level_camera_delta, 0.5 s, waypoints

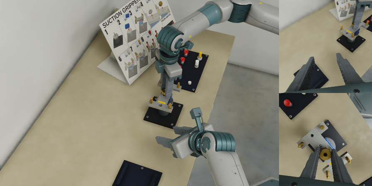R 109 1065 966, 0 100 0, 37 0 -93, 29. L 97 969 689, -41 68 61, 83 0 56, 58. Base. Camera 2062, 0 75 67, 100 -1 0

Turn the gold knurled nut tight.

R500500499500595500471 B500500500
